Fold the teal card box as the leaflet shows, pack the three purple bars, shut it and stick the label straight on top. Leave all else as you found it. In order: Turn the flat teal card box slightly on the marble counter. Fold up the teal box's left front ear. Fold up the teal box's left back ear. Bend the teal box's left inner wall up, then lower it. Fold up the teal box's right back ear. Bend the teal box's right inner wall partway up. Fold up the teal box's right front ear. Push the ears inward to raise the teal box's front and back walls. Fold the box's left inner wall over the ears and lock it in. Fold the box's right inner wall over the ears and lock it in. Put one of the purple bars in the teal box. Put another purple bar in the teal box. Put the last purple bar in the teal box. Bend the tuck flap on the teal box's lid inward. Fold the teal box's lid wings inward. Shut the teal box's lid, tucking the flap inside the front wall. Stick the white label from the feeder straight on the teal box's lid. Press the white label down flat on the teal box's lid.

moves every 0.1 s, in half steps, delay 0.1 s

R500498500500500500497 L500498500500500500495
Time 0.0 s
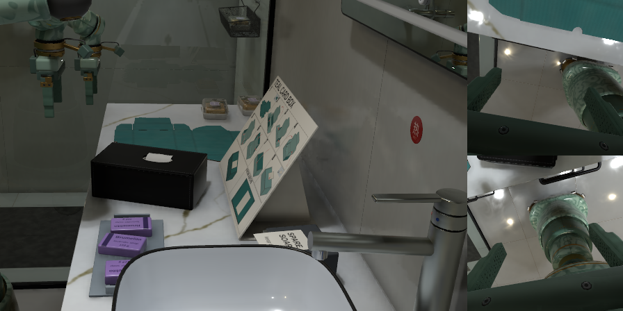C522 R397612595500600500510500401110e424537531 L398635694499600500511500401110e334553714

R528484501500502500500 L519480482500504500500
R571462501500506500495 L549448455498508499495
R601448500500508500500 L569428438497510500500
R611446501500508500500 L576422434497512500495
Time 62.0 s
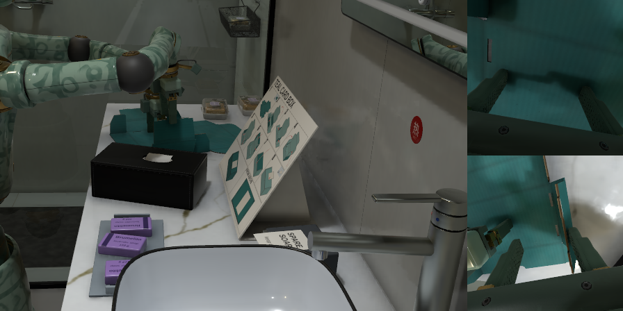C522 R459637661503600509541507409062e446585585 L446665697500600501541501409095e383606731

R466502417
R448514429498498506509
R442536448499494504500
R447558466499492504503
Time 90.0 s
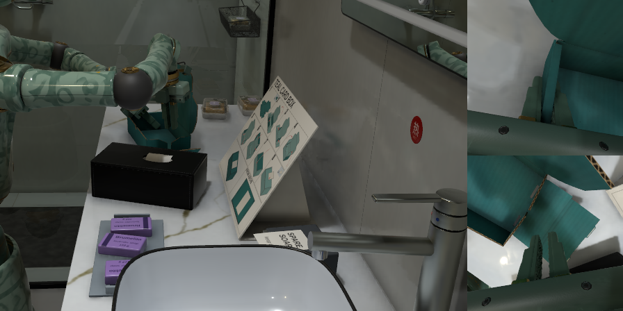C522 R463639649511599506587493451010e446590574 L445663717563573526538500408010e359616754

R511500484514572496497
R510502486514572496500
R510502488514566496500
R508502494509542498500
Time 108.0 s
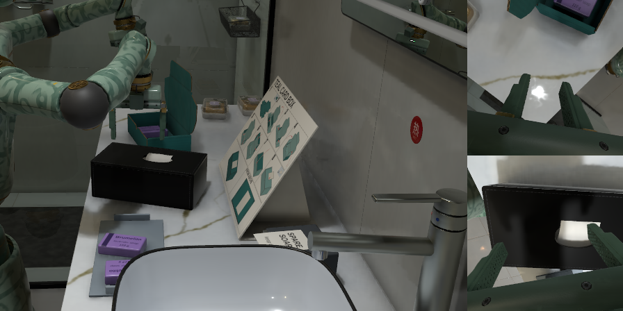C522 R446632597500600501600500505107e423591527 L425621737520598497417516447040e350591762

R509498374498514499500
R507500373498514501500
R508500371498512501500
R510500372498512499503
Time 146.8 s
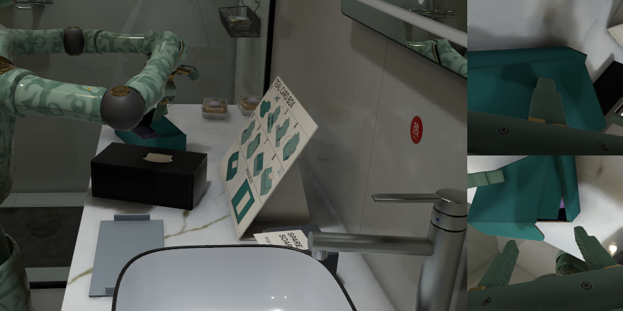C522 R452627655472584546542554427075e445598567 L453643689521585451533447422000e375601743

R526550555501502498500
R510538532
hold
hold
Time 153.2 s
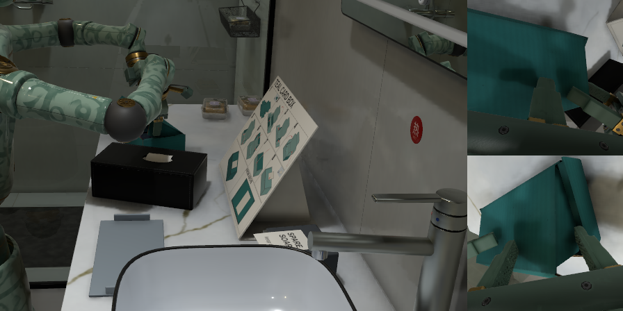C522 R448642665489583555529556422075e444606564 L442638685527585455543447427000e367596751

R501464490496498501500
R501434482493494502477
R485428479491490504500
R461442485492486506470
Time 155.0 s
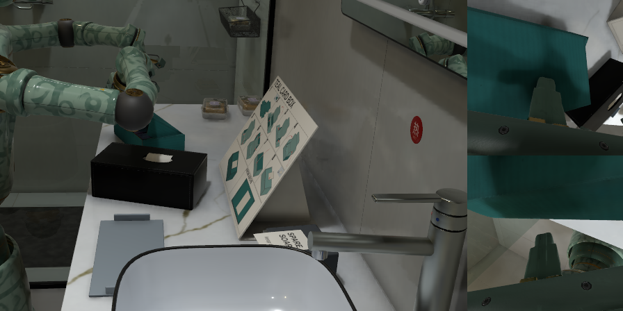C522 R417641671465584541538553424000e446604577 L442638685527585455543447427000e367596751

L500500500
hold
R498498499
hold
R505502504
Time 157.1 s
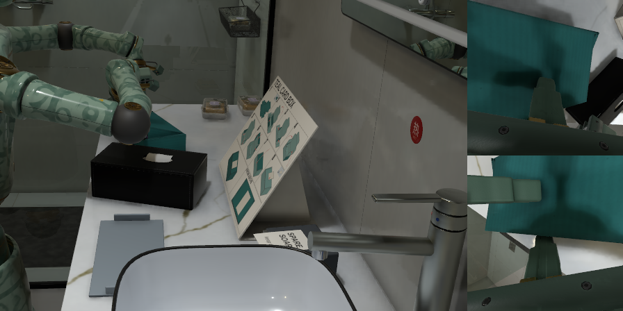C522 R427646677495581559557551435000e445611575 L440644684527584454542446427000e366599752

R501500498
hold
hold
hold
R500498500 L498508499
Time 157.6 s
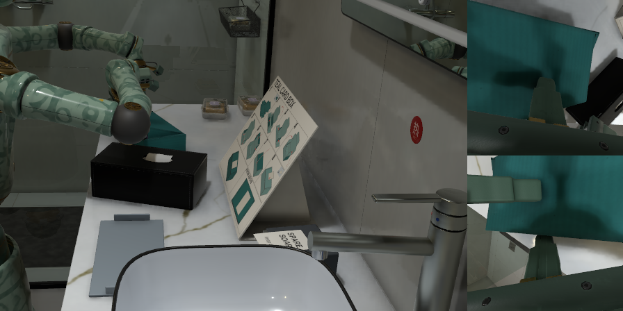C522 R427646676495581559557551435000e445611575 L440644684527584454542446427000e366599751

R497494497 L498516499
R484490489 L496522499
R475486480499500498500 L496526499502498501500
R478478462497500495500 L496528499
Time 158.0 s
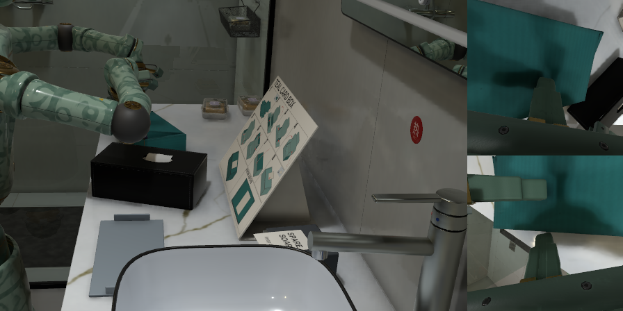C522 R425644675496581559557551435000e445610573 L440647683527584454542446427000e366601752

R488468447494502492500 L496524499
R513460435489502487500 L498516499
R536456431484498483500 L499504502
R562454430483496480500 L507486512
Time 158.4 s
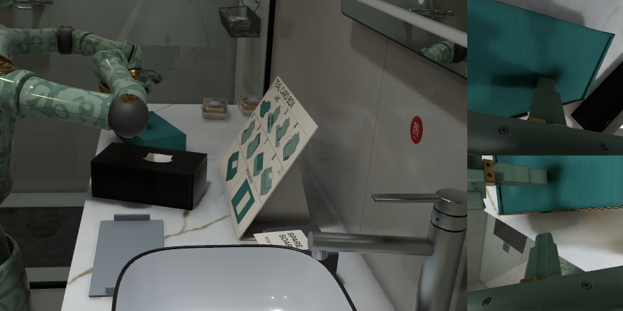C522 R426637663503584555560542432000e445601564 L440650683527585454542447427000e366603752

R578452431481494480500 L513468529
R585450431479494479500 L505460549506500502500
R579454435481494480500 L487462565510500503500
R550470458487496488500 L478466577514500502500
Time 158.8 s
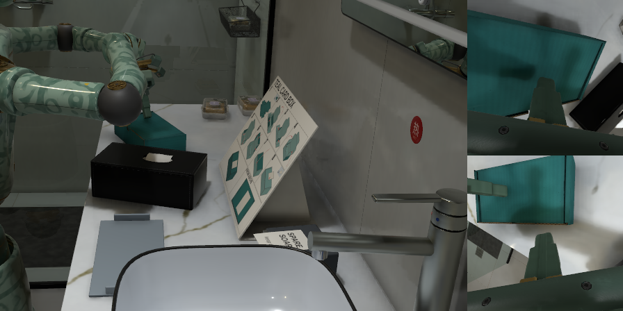C522 R442627649514589543568523430000e441592554 L441644691526586457543449425000e363598754

L472470582516500503500
R502498499 L469472585515500504500
L467472584515500504500
L467472584515500504500
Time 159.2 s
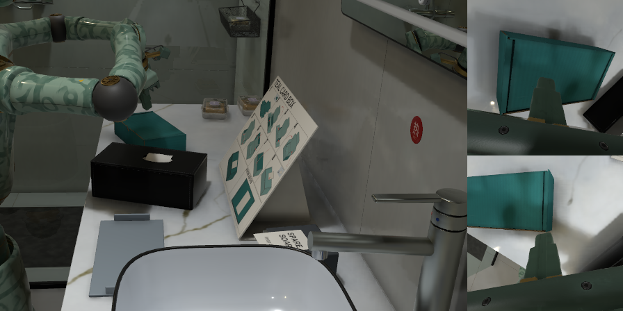C522 R446624645517590540569518430000e441591553 L435638709525591466544458420000e355592760

L471474577513500504500
L482484549510500503500
L493494517
hold
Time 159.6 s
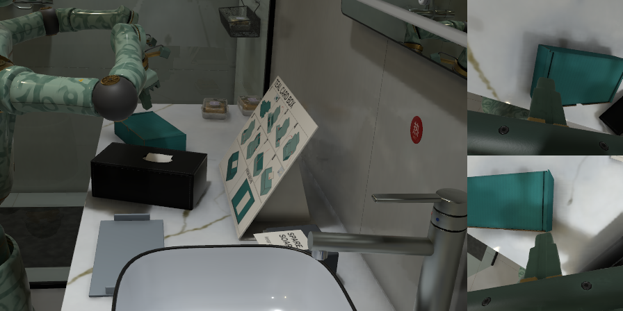C522 R446624645517590540569518430000e441591553 L430633723523594474545466417000e350589762

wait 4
R498500499
hold
hold
hold
B496501495
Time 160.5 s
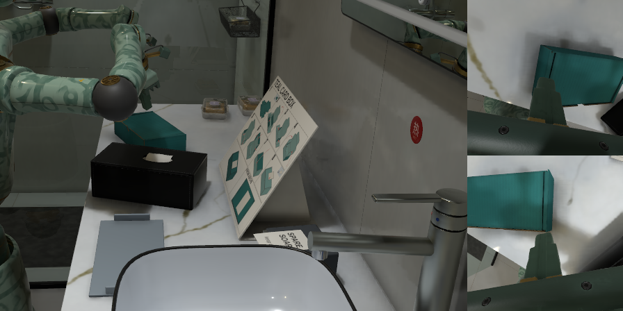C522 R446624645517590540569518430000e441591553 L430633722523594474545466417000e350589762

B484504483
B471507470
L493494496501500498500 B466509463
L495494497 B472509467
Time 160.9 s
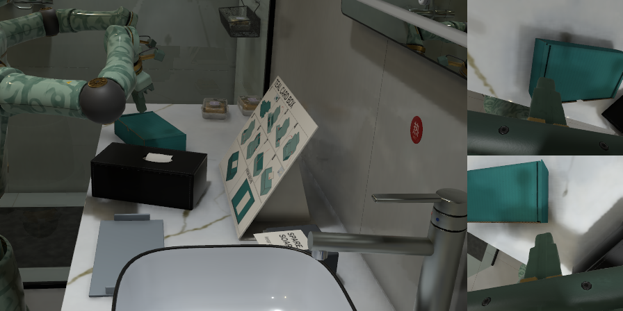C522 R439624635519590539565518426000e425591542 L427633713521594472540466415000e350589757

B485504484
hold
hold
hold
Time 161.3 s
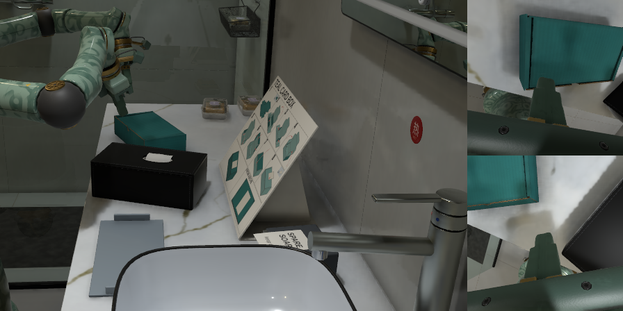C522 R433625629521590538561518423000e418591538 L425633707520594472536466413000e350589755

hold
hold
hold
R534500455483494483510
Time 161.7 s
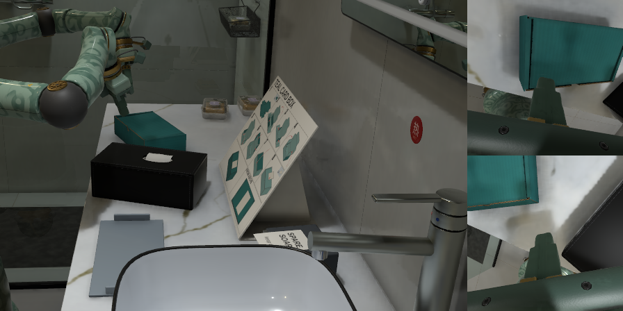C522 R433624629521590538562518423000e419591538 L425633707520594472536466413000e350589755

R566500412466486465507
R578498394459484458500
R582498395457484456500
R582496395457484456505
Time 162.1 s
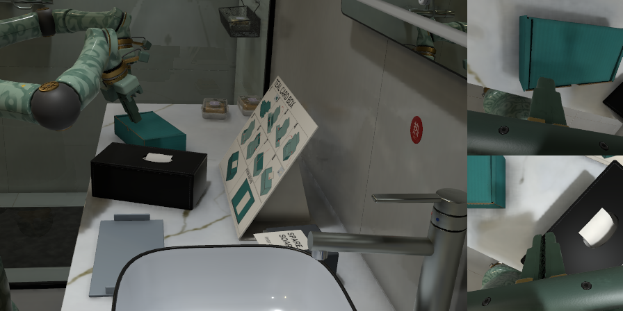C522 R447624611540590519569484429004e414591530 L425633707520594472536466413000e350589755

R580496394457484458506
R581494390455486457500
R578494392457486458504
R575498389461486458500
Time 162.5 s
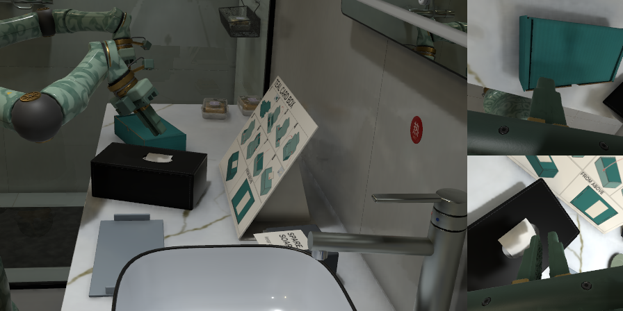C522 R465624589565576499565443450014e406595520 L425633707520594471536466413000e350589755

R569502384464486463504
R564504383468488466500
R560506383469490468505
R558506382471490470500
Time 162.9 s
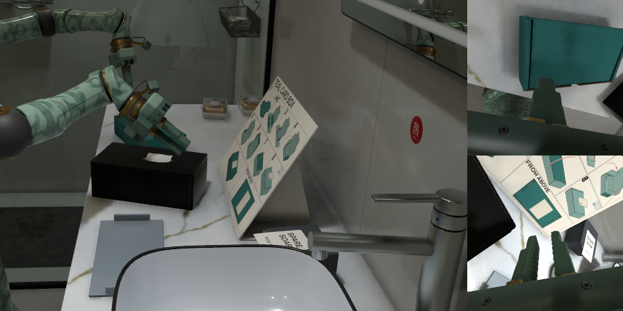C522 R479625564583555489551418473023e392598509 L425633707520594472536466413000e350589755

R556506382471488470505
R553508384471488470500
R553512387472490473500
R548518401480492478500
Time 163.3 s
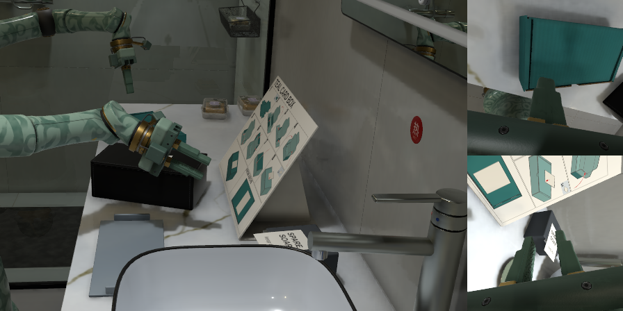C522 R492626539593534487533406496028e383597504 L425633707520594472536466413000e350589755

R544526412485492483500
R540532426492496490500
R536538437497498495500
R534542447
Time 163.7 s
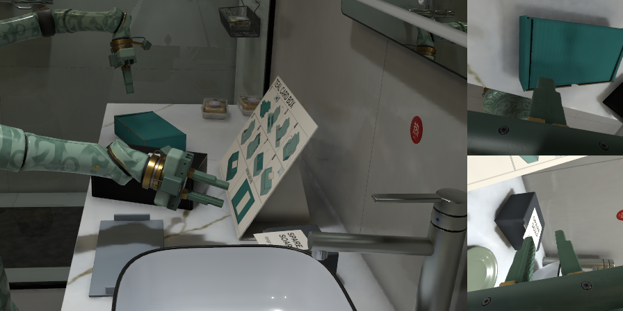C522 R501632521597523488524403506028e384599505 L425633707520594472536466413000e350589755

R533542449
R533542449
R529540452e531514518
R517524471
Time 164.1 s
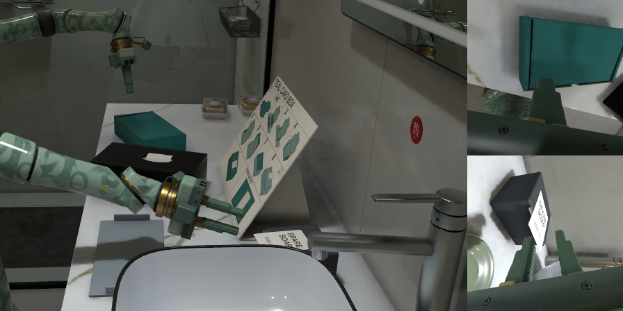C522 R509642510597522488523403506028e390603508 L425633707520594472536466413000e350589755

R506506489
hold
hold
R518504499500502500500
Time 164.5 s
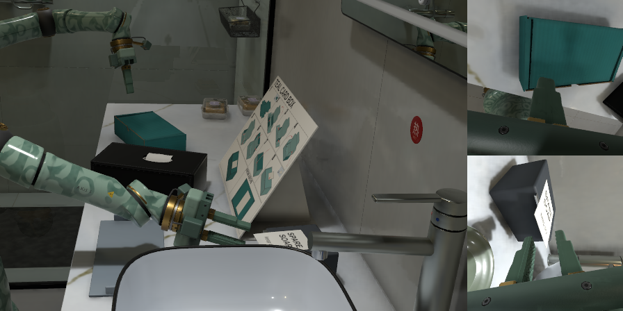C522 R510644508597522488523403506028e391603509 L425633707520594472536466413000e350589755

R537508496500504500500
R545510496
R541508497500504500500
R523504498
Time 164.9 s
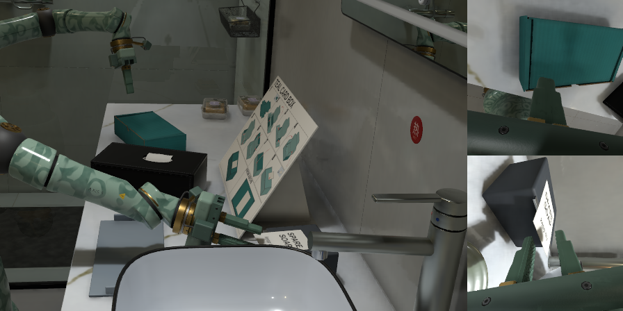C522 R518646507597522487523403506028e399607515 L425633707520594472536466413000e350589755

R506500499
R498498498
hold
R500498500500500500472
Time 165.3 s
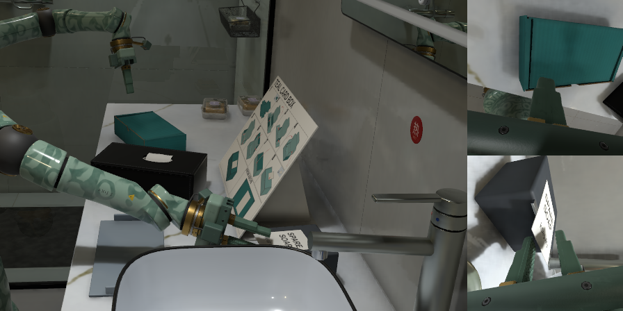C522 R520646507596522485523403506028e400607516 L425633707520594472536466413000e350589755

hold
hold
hold
R498498500
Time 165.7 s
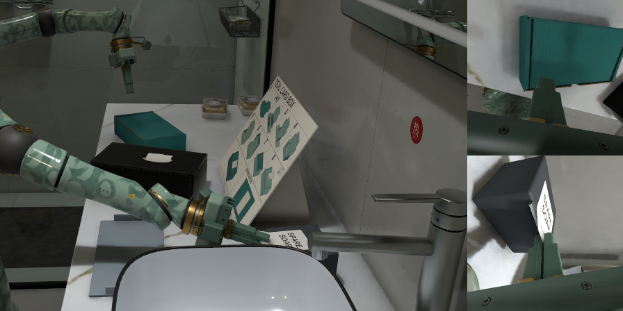C522 R521645507596522485523403506000e400607516 L425633707520594472536466413000e350589755

R498492500
R498482500
R496472499
R494464499
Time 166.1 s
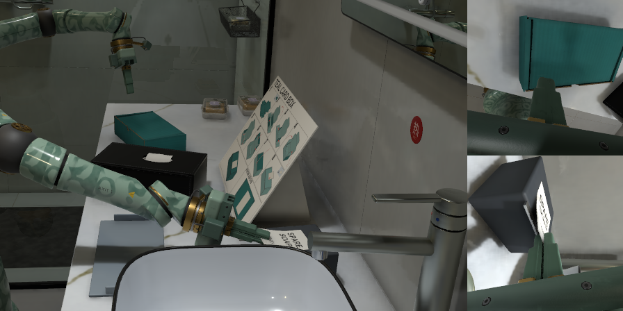C522 R520642507596522485523403506000e400605515 L425633707520594472536466413000e350589755

R492458497
R491456496
R487450496
R486458498
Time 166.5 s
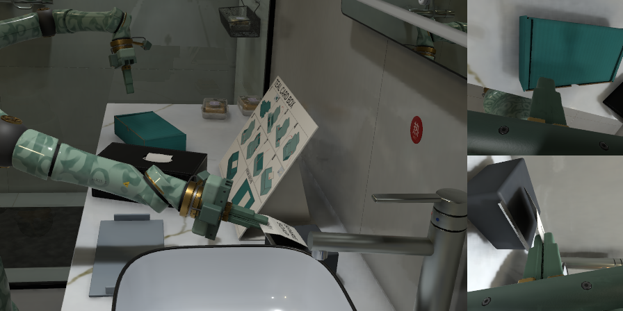C522 R518633506596522485523403505000e396601512 L425633707520594472536466413000e350589755

hold
hold
hold
hold
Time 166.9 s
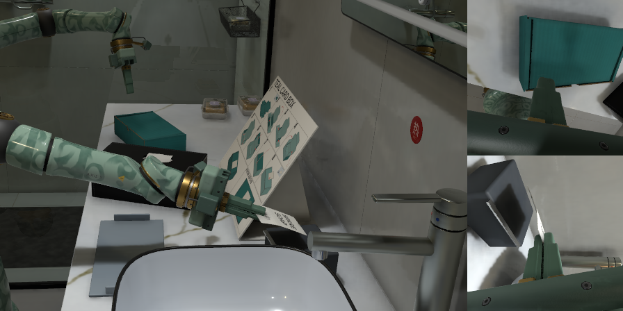C522 R518631506596523485523403505000e395600511 L425633707520594472536466413000e350589755

hold
R498496500
hold
hold
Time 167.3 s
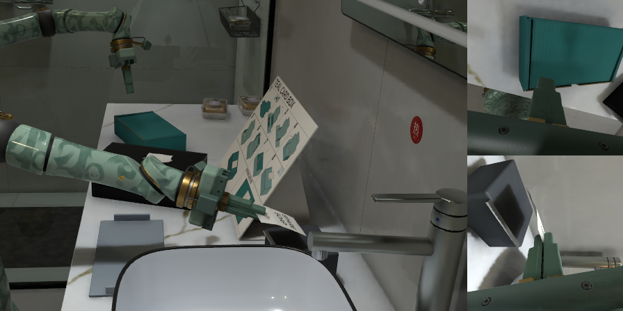C522 R517631506596522486523403505000e395600511 L425633707520594472536466413000e350589755

hold
R498492500e498498500 L498492500e498496498
R496478499e494494499 L498476500e497486495
R494460497e492488501 L496458499500500498500e496474491
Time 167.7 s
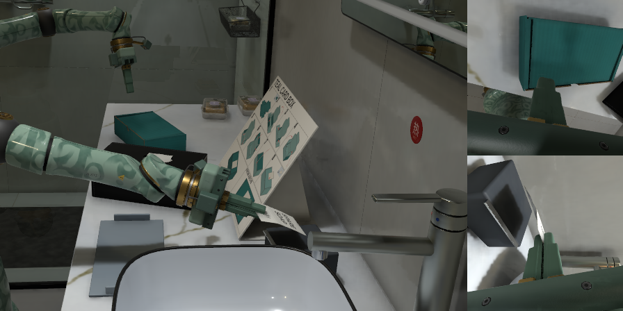C522 R517628506596522485523403505000e394599511 L425631707520594471536466413000e349588755

R496452497e493482503 L496452499e494468489
R498458500e495480505 L498456500e494466487
R500472502e499486508 L500472500e498474487
R502490502e501500508 L502488500e501490492
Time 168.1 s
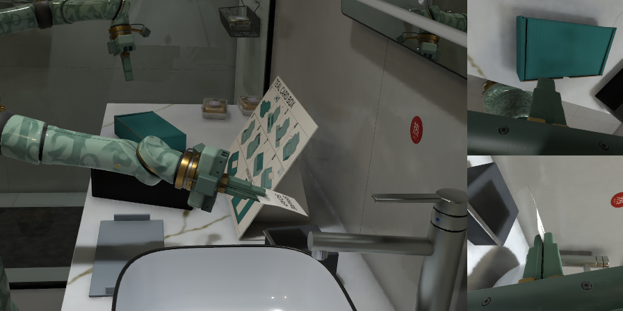C522 R517619506596522486523403506000e393595512 L425622707521594472536466413000e348581752

R502502500e501508504 L502500500500500502500
Re502504500
R500496500500500500500
hold
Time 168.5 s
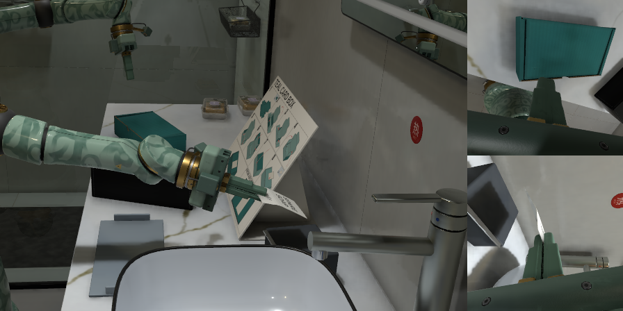C522 R518620506596522486523403506000e393596513 L426622707520594471536466413000e349581752

R494496501
R467498512
R432498528500498500500
R410494539
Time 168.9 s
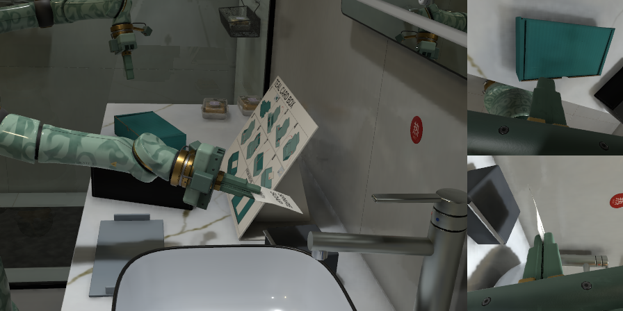C522 R510620509596523486524403506000e387593508 L426622707520594471536466413000e349581752

R407494544500496500500
R412496560500496500500
R420498575500494500500
R430498595500494500500
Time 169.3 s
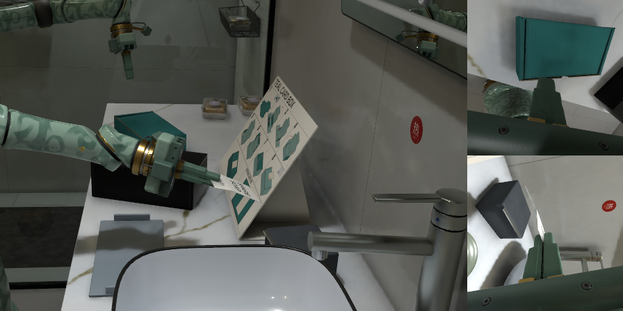C522 R491619522597523489523403507000e376583501 L425622707520594471536466413000e349581752

R445498614500494500500
R457498624500494500500
R465498628500492500500
R466498632500492500500
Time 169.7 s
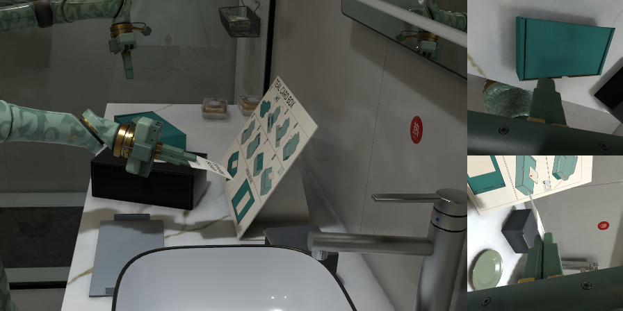C522 R481619547597523493523403508000e379587503 L425622707520594472536466413000e349581752

R465496630500494500500
R465498630500494500500
R465498630502492500500
R465500630
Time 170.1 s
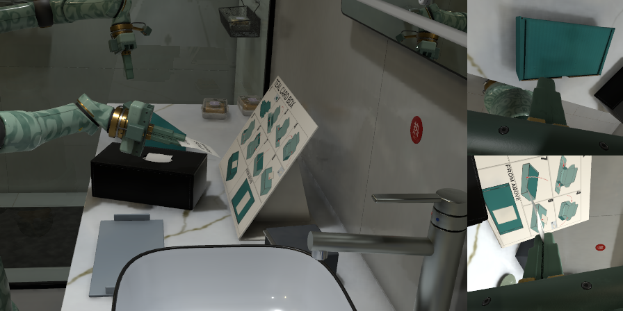C522 R474619576597523498523403509000e391601512 L425622707520594472536466413000e349581752

R463500627500494500500e563574580
R461502627500494498500e559570592
R459502627500494498500
R459504627500494500500
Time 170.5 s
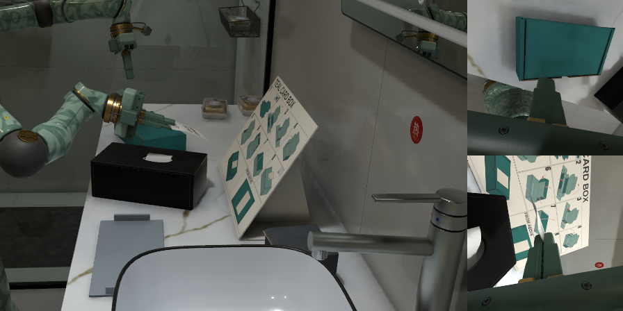C522 R466619603597523502522403509000e403617532 L425622707520594472536466413000e349581752

R459504627500494500500
R457504626500494500500e522554626
R457506626500494500500e514542628
R454512624500494500500e501536622
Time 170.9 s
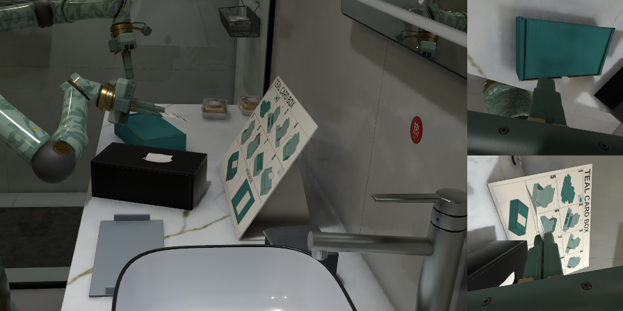C522 R457621631597523506522403511000e408629559 L425622707520594472536466413000e349581752

R450518623500494500500e489532620
R444524618500494500500e482526611
R441532615500494498500e475522603
R442534611500494498500e469514596
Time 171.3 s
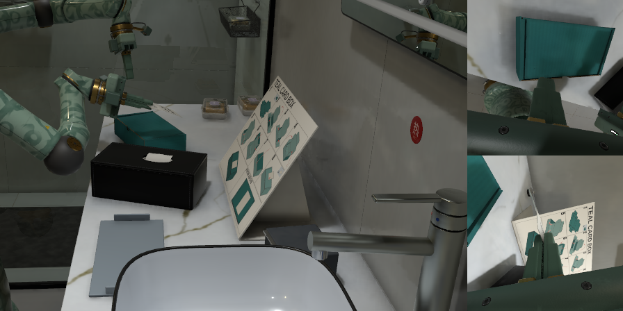C522 R446626657597522509521403512000e404636584 L425622707520594472536466413000e349581752

R442536608500494500500e465508591 L498498500
R461544584500494500500
R484552556
R497538526
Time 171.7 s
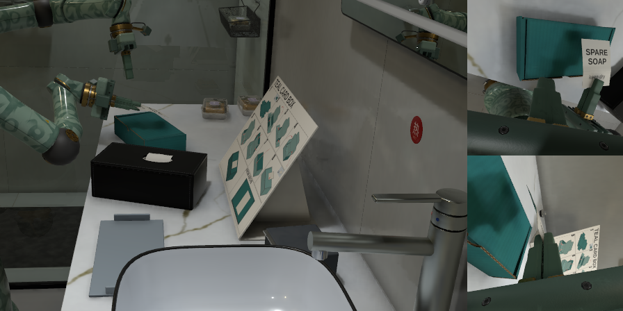C522 R438636676597522512520403512000e398637600 L425622707520594471536466413000e349581752

R501516508502498502500
R500502500
hold
hold
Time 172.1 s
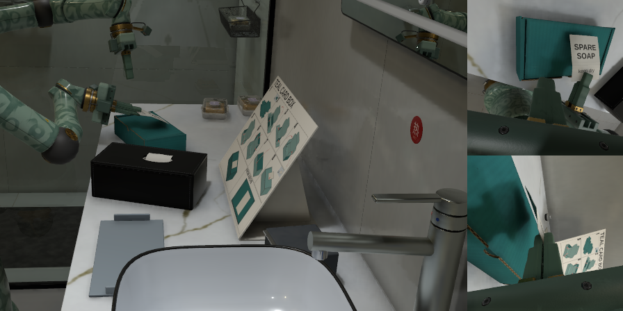C522 R438638677597523513521403512000e398637600 L425622707520594471536466413000e349581752

hold
hold
R500500498
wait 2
R496516499495500507500
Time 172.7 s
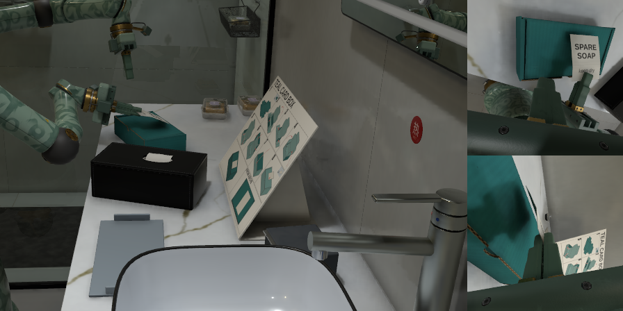C522 R438638677596523513521403512000e398637600 L425622707520594471536466413000e349581752

R494532497491500515500
R492536497491500517500
R491532496491500515500
R494518497
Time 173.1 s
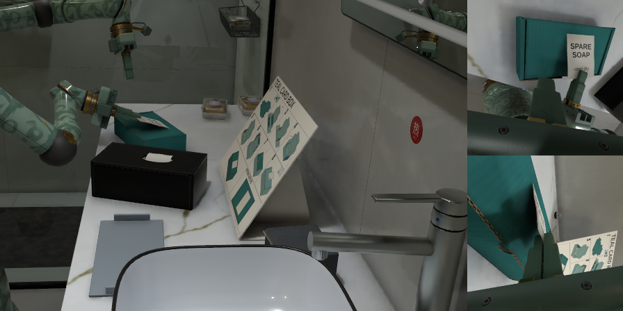C522 R437645676594533512531406518000e396639600 L425622707520594471536466413000e349581752

hold
hold
hold
R502498500 L527518476504496503500
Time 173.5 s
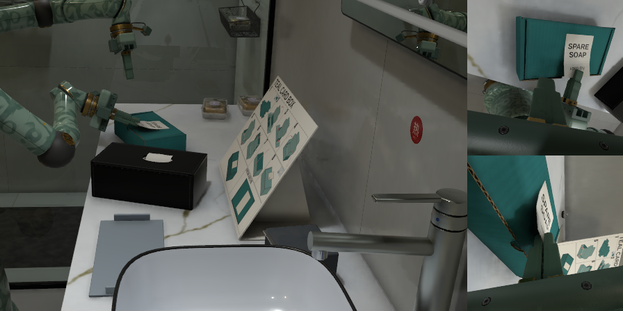C522 R437646676593535511532407519000e396639600 L425622707520594471536466413000e349581752

R506498501 L555540453505492507500
L570550439506492509500
L567548441507492507500
L565546443507492507500
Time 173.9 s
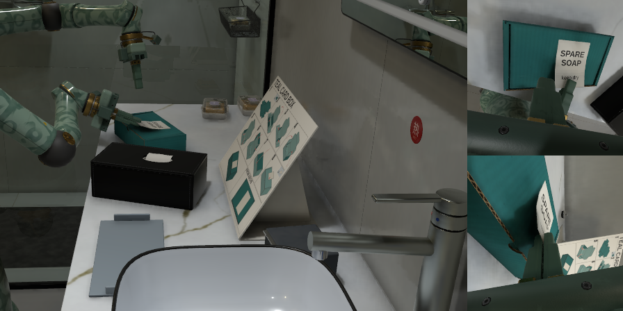C522 R438646676593535511532407519000e396639600 L437630698516596476542471414000e364584738

L565548443507490507500
L558552449507492507500
R500500500 L544554459505494505500
Re506494499 L525552476
